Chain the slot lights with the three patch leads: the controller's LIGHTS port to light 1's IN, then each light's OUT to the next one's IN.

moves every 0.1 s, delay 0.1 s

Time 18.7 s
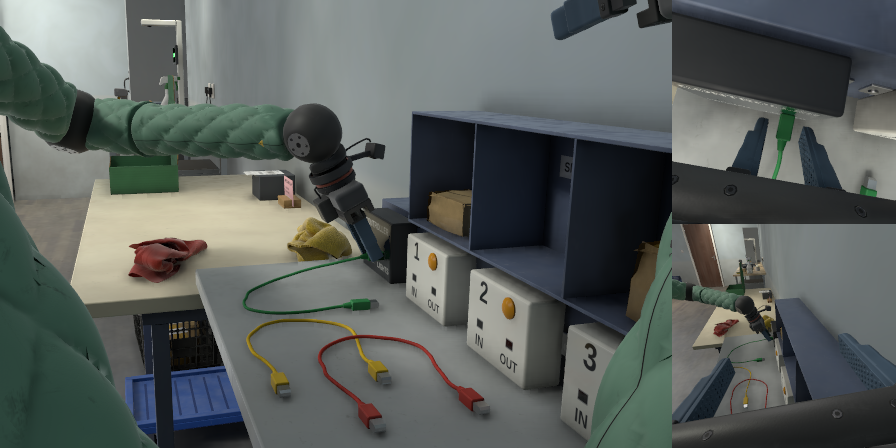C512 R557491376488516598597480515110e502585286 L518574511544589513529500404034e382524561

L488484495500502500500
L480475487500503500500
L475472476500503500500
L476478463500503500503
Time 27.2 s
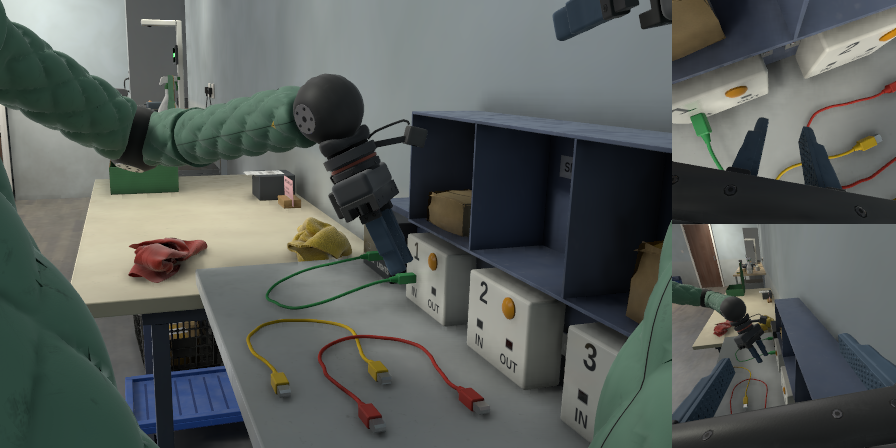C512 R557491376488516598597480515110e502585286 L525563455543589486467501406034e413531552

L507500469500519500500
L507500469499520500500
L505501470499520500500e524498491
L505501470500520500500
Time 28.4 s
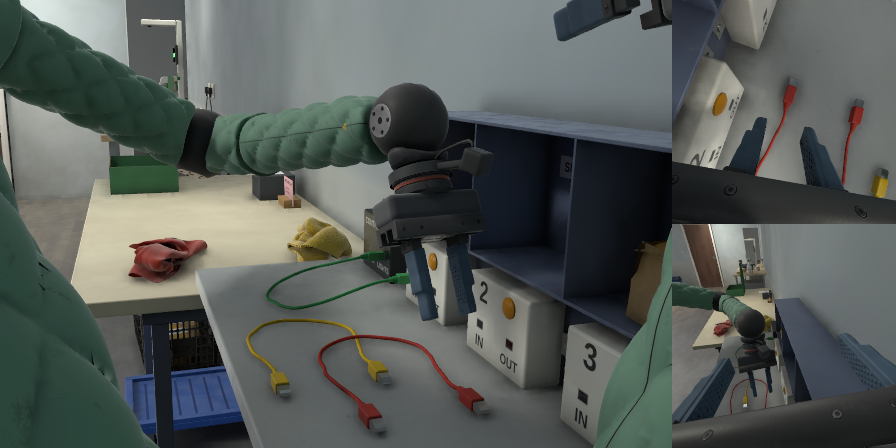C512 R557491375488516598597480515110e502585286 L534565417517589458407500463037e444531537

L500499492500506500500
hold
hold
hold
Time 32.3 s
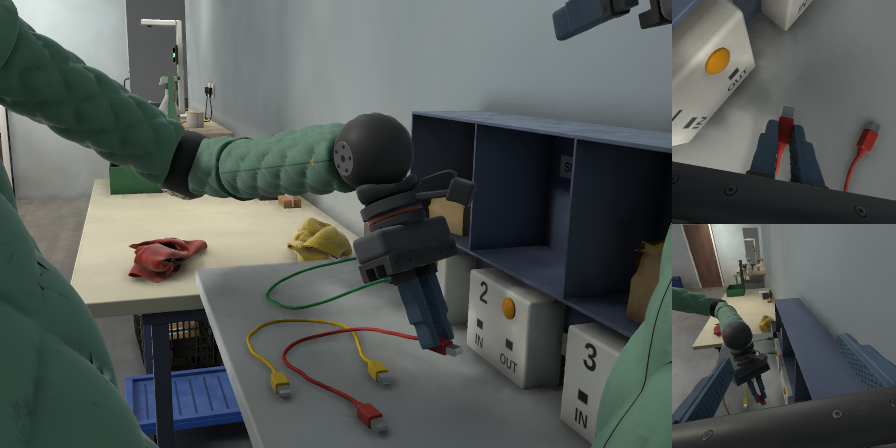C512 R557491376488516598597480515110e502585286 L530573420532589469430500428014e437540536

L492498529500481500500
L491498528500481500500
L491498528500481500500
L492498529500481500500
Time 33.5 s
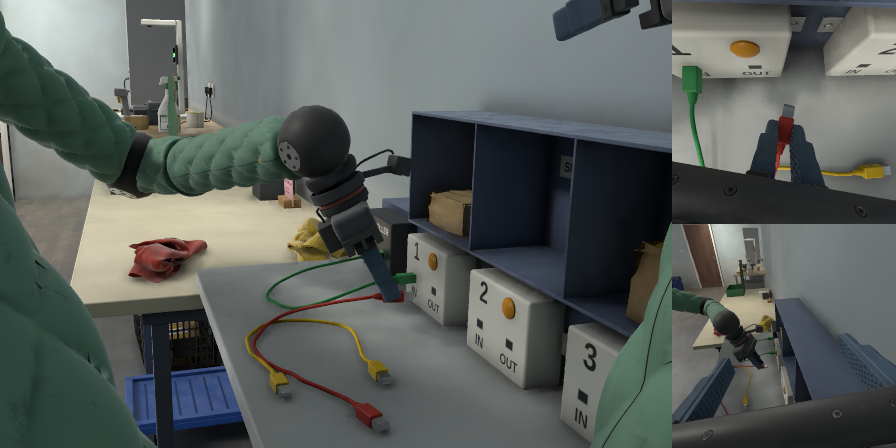C512 R557491376488516598597480515110e502585286 L521572457546589503507500400014e412542547

L507503514500486500500
L510503507500490500500
L507501502500495500500
L501500501
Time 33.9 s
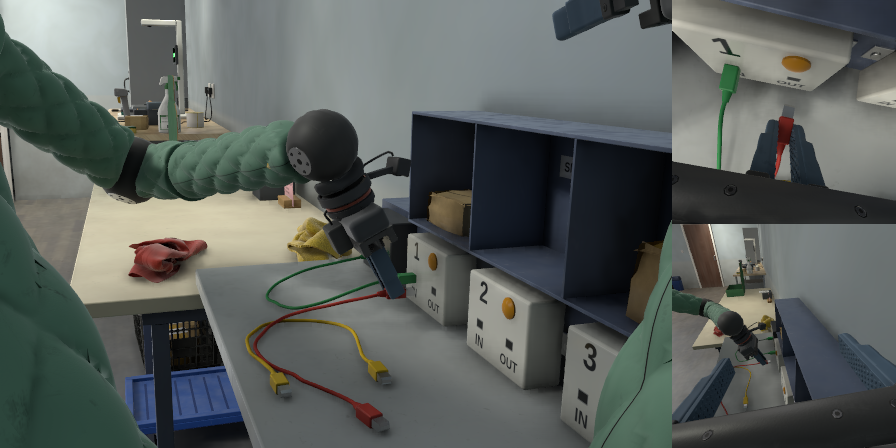C512 R557491376488516598597480515110e502585286 L524574463544589512527500404014e413545545

hold
hold
hold
hold
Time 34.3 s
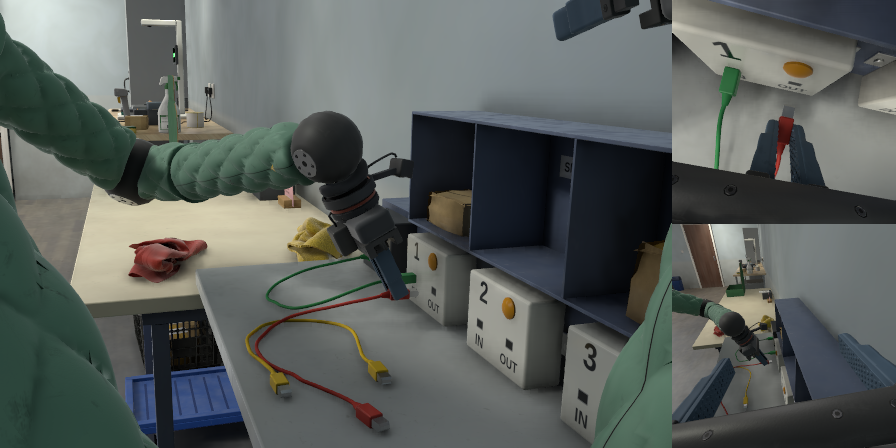C512 R557491376488516598597480515110e502585286 L524574463543589513529500404014e413545545

L507499502
L514499503
L514498503
L509498503
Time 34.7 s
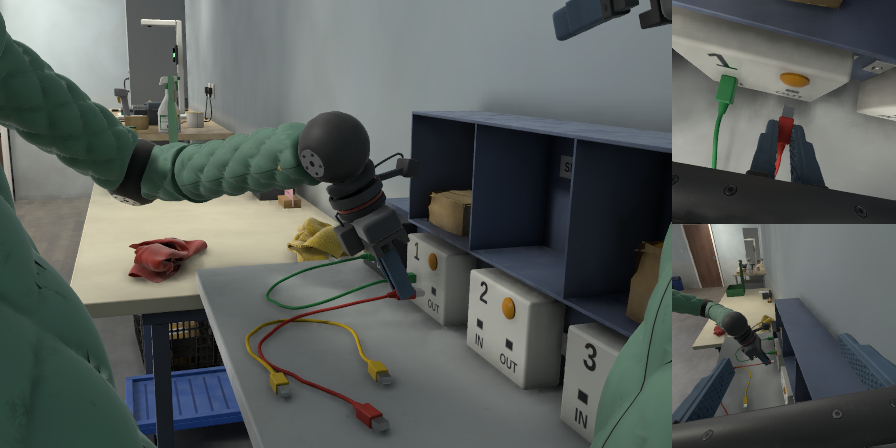C512 R557491376488516598597480515110e502585286 L527574464543589513529500404014e415545544

L506498503
L505498503
L504498502
hold
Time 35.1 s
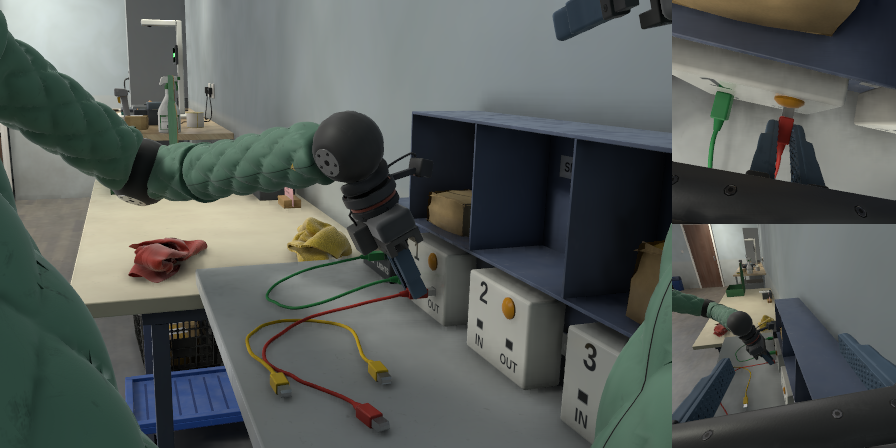C512 R557491376488516598597480515110e502585286 L531574465543589513529500404014e417545543

hold
hold
L504499501500500498500
L507499502501500498500
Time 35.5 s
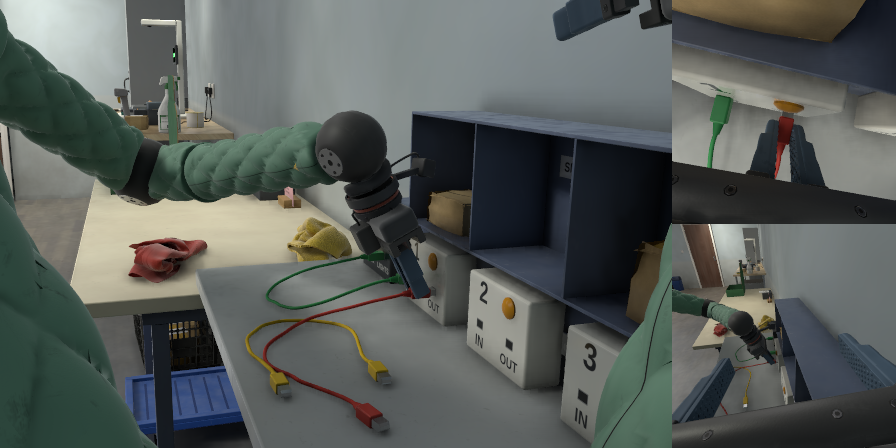C512 R557491376488516598597480515110e502585286 L531574465543589513529500404014e418545543

L509499503
L510499503
L508499502500500498500
L506499502
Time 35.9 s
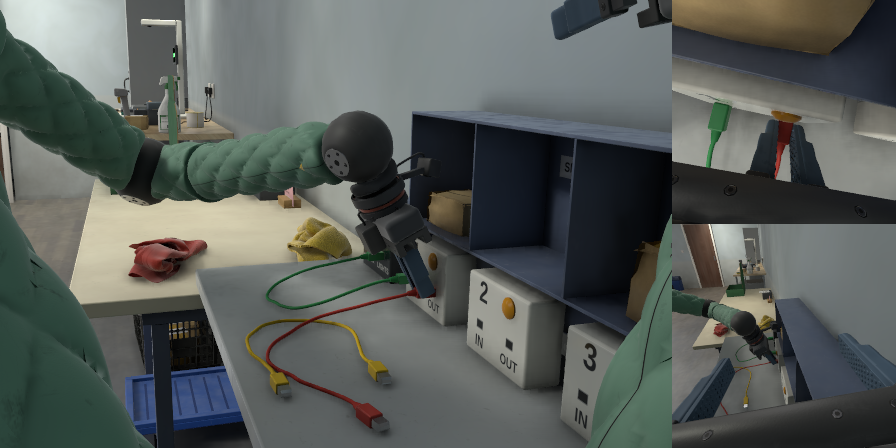C512 R557491376488516598597480516110e502585286 L533574466543589514529501404014e419545543

L502499501500501498500
L498498500500501499500
L497498499
hold
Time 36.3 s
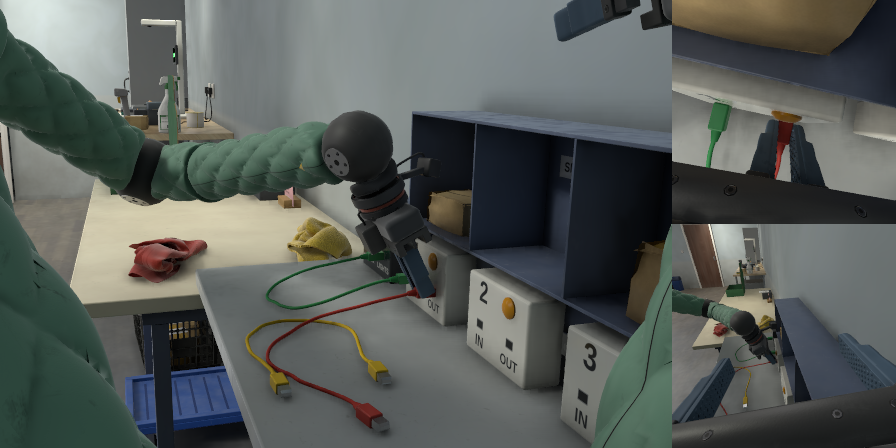C512 R558491376488516598597481515110e502585286 L533574466543589513529500404014e419545543

hold
L498498499500500499520
hold
hold
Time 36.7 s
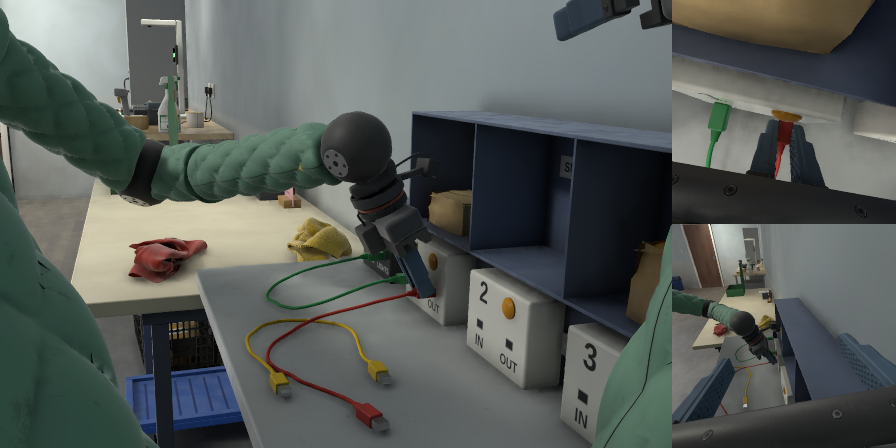C512 R557491376488516598597480515110e502585286 L533574466544589514529501404022e419545543

hold
L497498500500501500500
L491489498500503500500
L484479494500507500500
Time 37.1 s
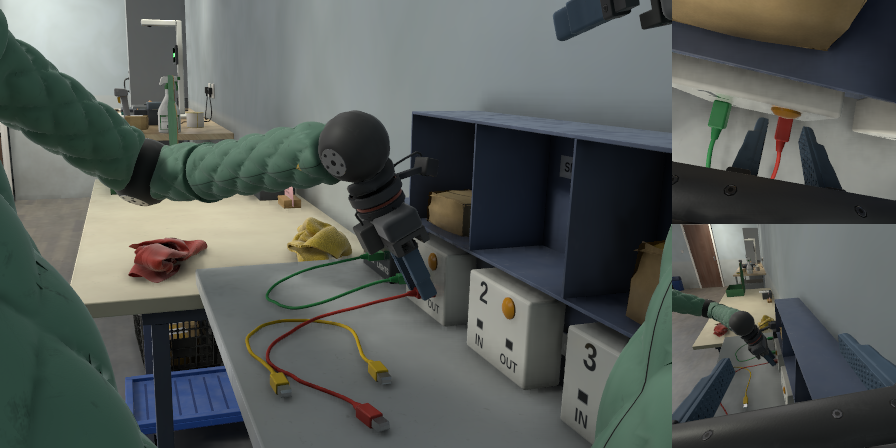C512 R557491375488516598597480515110e502585286 L532573465544589513528501404034e418545543

L478473488500512500500e495485510
L475473481500515500500e496484510
L480481474500518500500
L486493471499519501500
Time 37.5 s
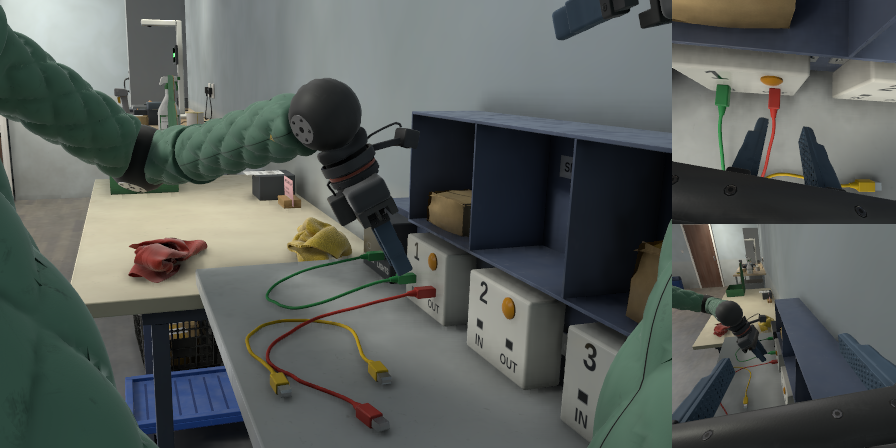C512 R557491376488516598597480515110e502585286 L524563459546589506511501401034e416539547

L490499469499520501500
L491500469500520500503
L491500470500519500500
L490500469500519500500
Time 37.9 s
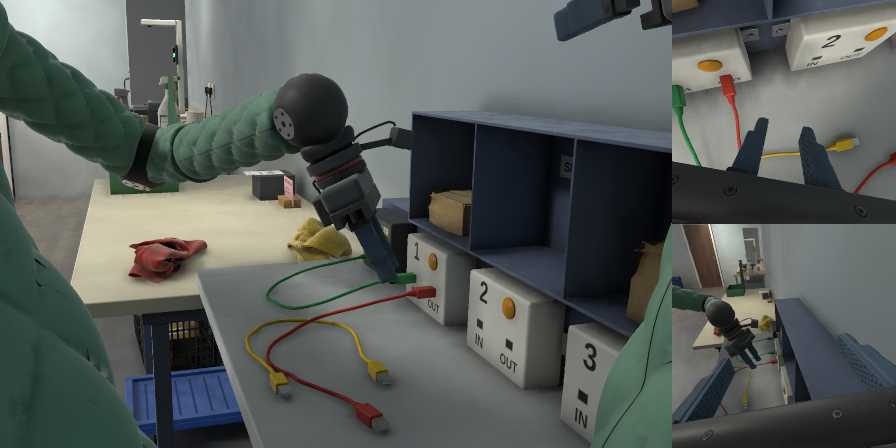C512 R557491376488516598597481515110e502585286 L520563446545589492482501402034e418539547

L489501469500519500500
L490501469499520500500
L490501470499519500500
L489500468500520500500
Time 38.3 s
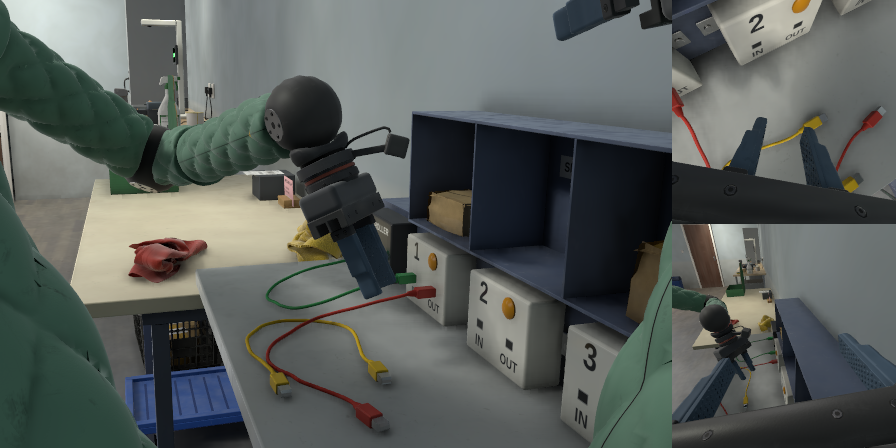C512 R557491375488516598597480515110e502585286 L516563433541589480455500411037e422539545

L489500468500520500500
L490500470500519500500
L489501470499519500500e517498493
L489500471499519500500
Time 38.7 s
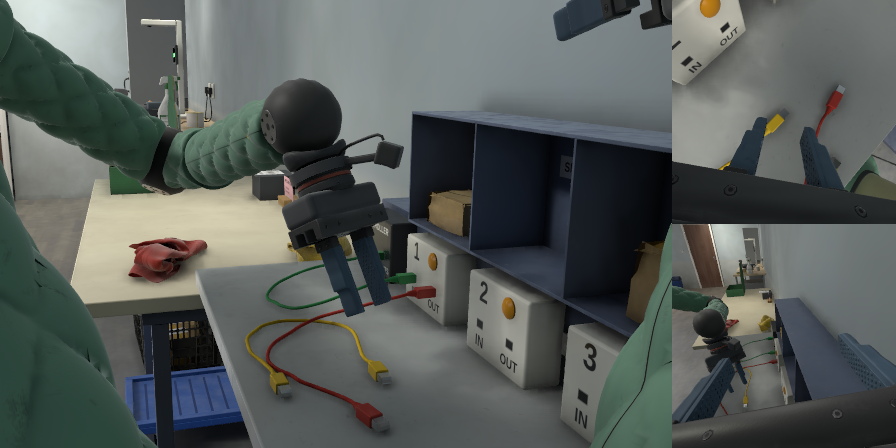C512 R557491375488516598597480515110e502585286 L512564419533589470432501427037e428540541

L489501471500519500500
L490500472500518500500
L491500477500515501500
L493499483500511501500
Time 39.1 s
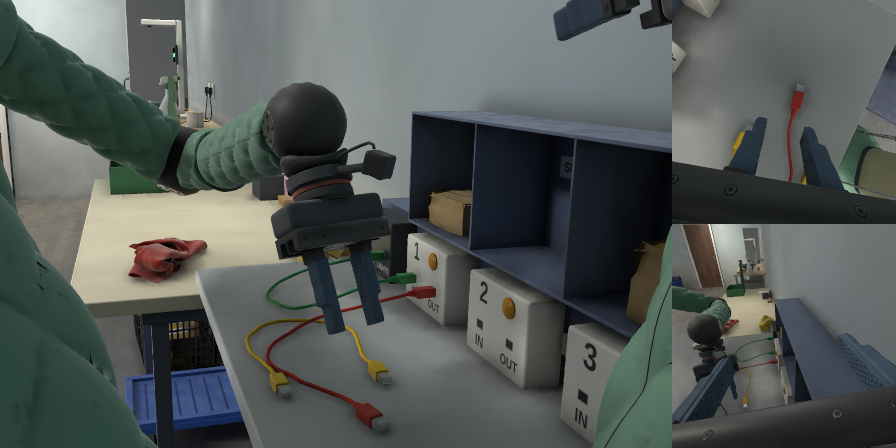C512 R557491375488516598597480515110e502585286 L508565406523589461413500450037e438539537

L496499492500506500500
hold
hold
L501509495499498500500
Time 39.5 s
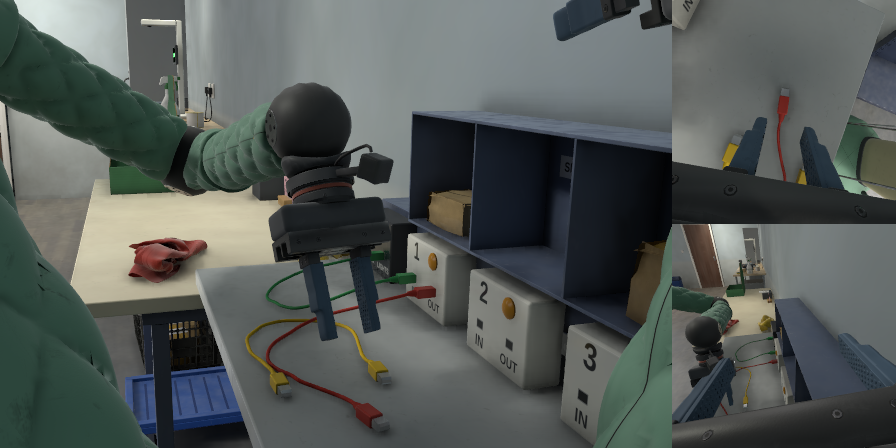C512 R557491376488516598597480515110e502585286 L507565404521589460411500455037e440539536

L504520490500497500497
L506527487500496500500
L507527487500496499500
L505522490
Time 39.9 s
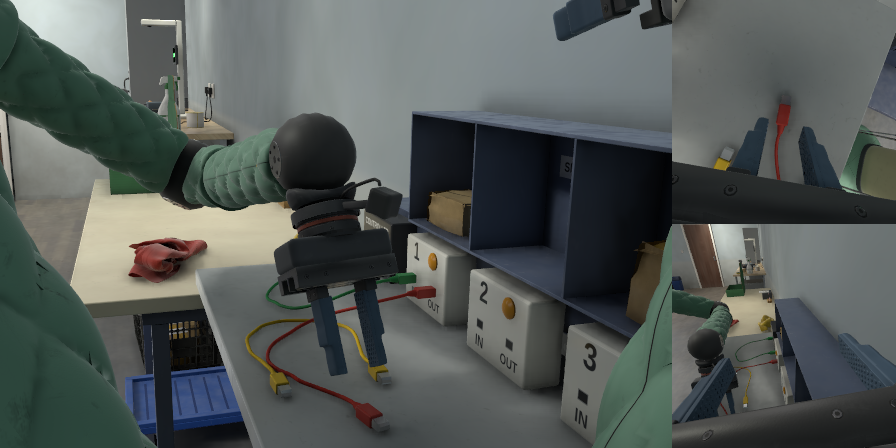C512 R557491375488516598597480515110e502585286 L509574400522589461413500451034e440544532

L502515494500499500500
L501511497500499500500
L500509498
L500505499
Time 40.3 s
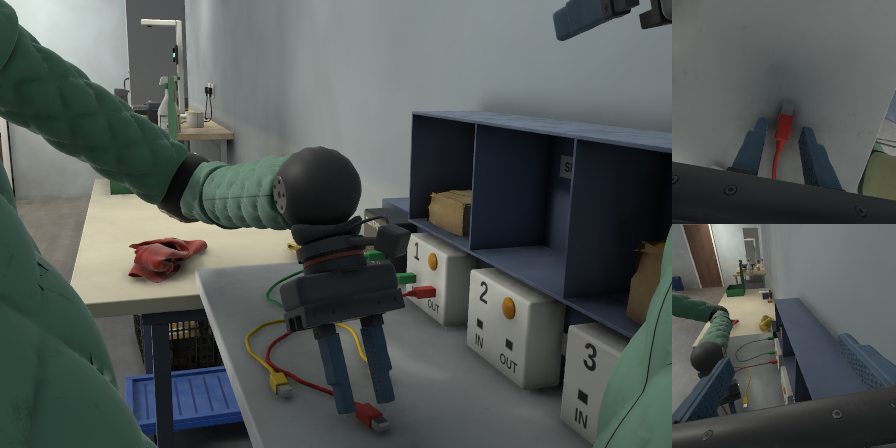C512 R557491376488516598597480515110e502585286 L511581397523589461414500449034e440549529

hold
hold
L498498500500500500466
hold
hold
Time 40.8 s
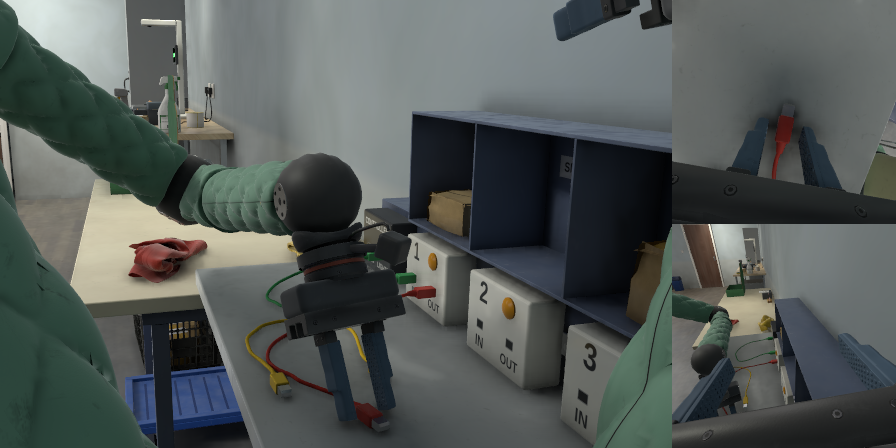C512 R557491375488516598597480515110e502585286 L511582397523589461414500449034e440550528

hold
hold
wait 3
L499487500500496500500
L500476501500491500500
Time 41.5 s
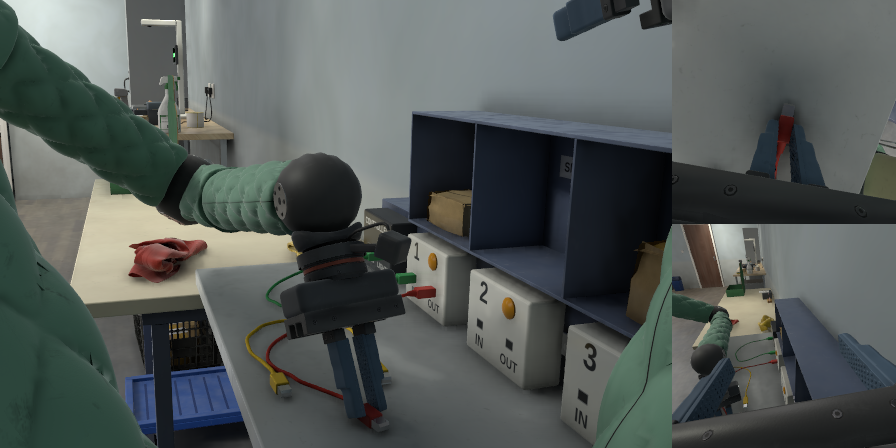C512 R557491375488516598597480515110e502585286 L511582397523589461414500449014e440550528

L502475506500487499500
L505483511500484499500e499497502
L507490516500483500500
L509495519500482500500
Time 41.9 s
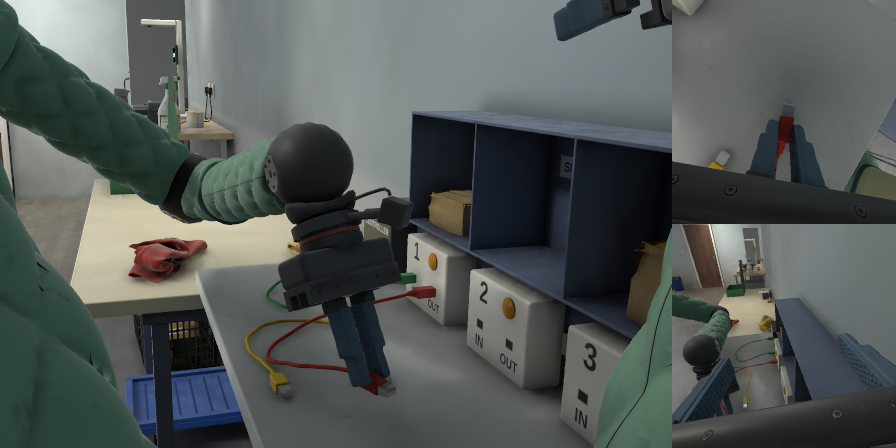C512 R557491375488516598597480515110e502585286 L512574399530589466424500435014e441549528

L509498519500482500500
L509498519500482499500
L509498520500481500500
L509498520500481500500
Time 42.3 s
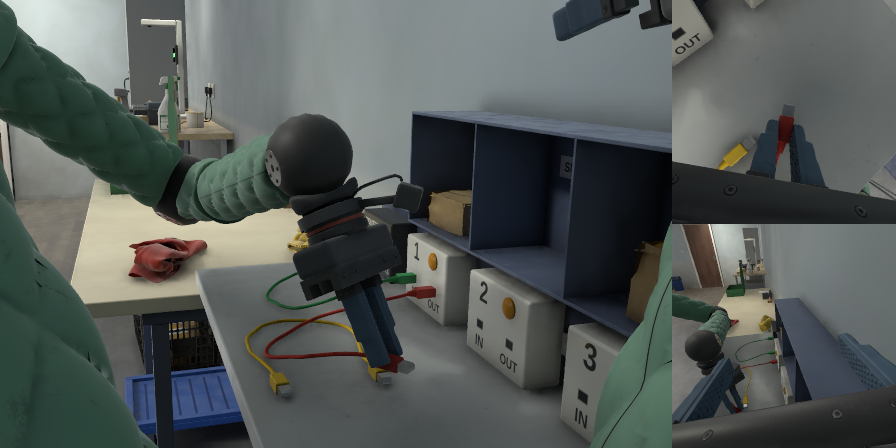C512 R557491376488516598597480515110e502585286 L517573407538589475444500417014e438550529

L509498520501482500500
L509498519501482499500
L508498519500482499500
L508498520500482500500
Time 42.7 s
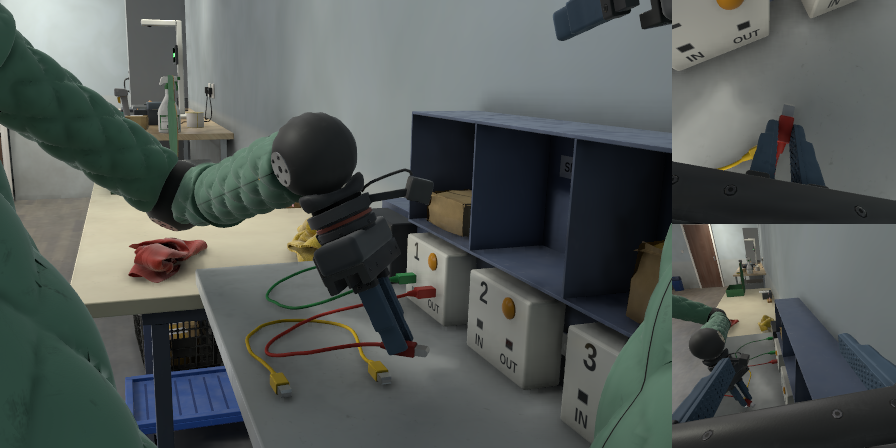C512 R557491375488516598597480515110e502585286 L521572415543589486468500405014e436553528

L508498520500482500500
L508498520500482500500
L508498519500482499500
L508498519501481499500
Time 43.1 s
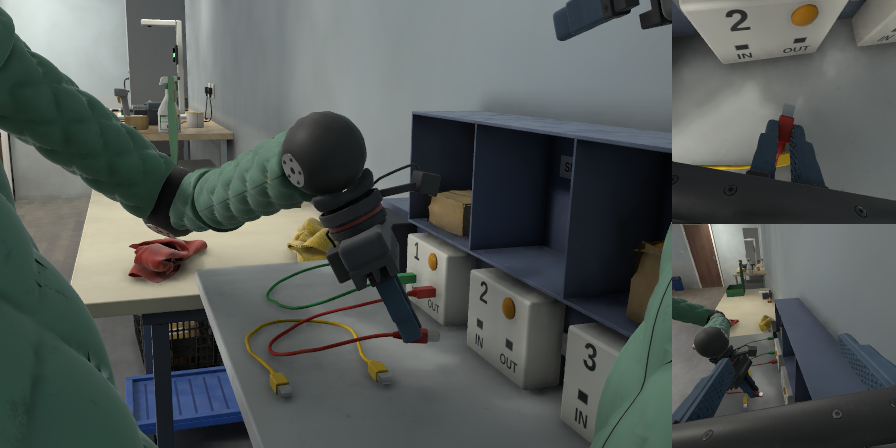C512 R557491376488516598597480515110e502585286 L525572424545589497494500400014e434555527

L509500517501483500500e507501496
L512501515500484500500e512492500
L513502510500487500500e515486502
L512503506500490500500e513490499
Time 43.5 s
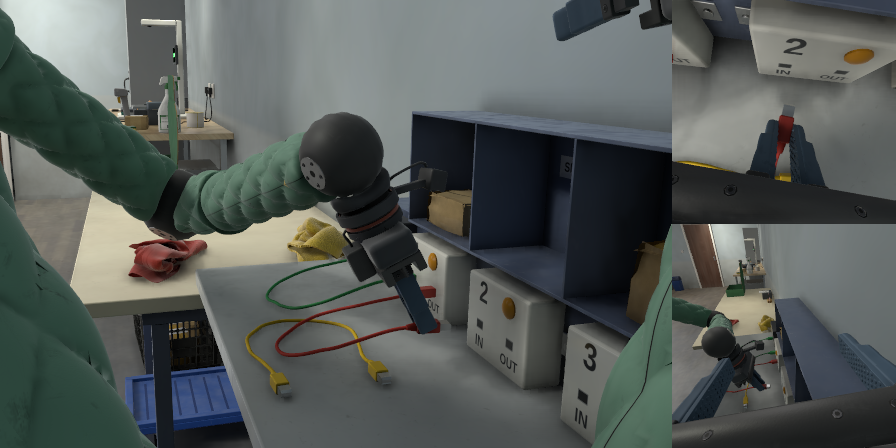C512 R557491375488516598597480515110e502585286 L530573431545589509520500402014e437555526

L506501503
hold
hold
hold
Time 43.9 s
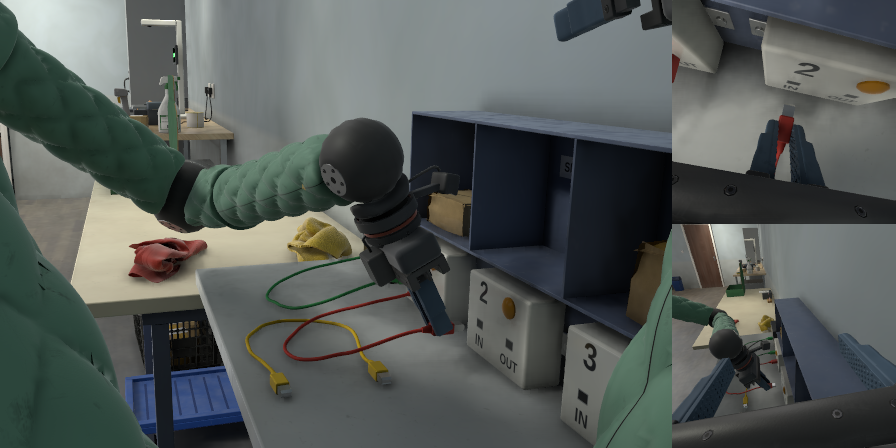C512 R557491375488516598597480515110e502585286 L533574433543589513529500404014e440553526

L507499502
L514499504
L513499504
L509499503
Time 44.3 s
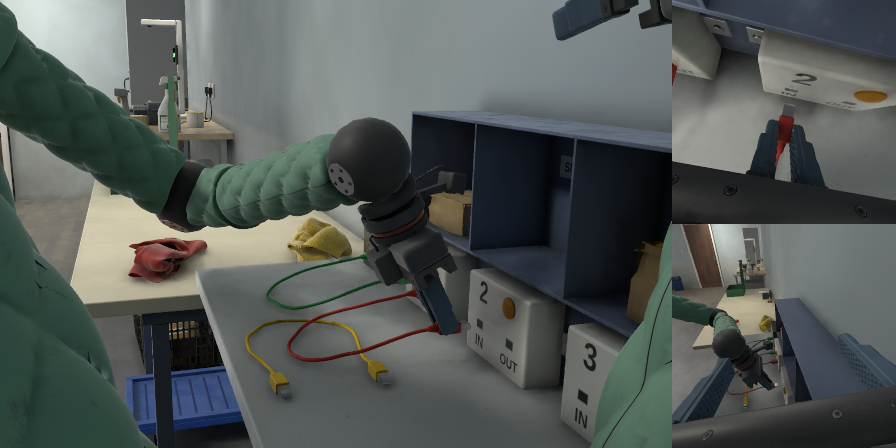C512 R557491375488516598597480515110e502585286 L536574433543589513528500404014e441552525

L506498503
L505498503
hold
hold
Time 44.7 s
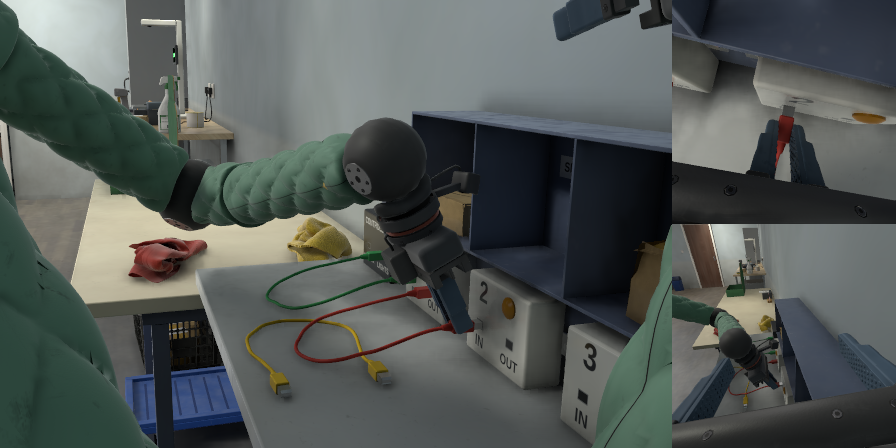C512 R557491376488516598597480515110e502585286 L540574435543589513528500404014e442551525

hold
L505499502500500498500
L508499503
L509499503501500498500
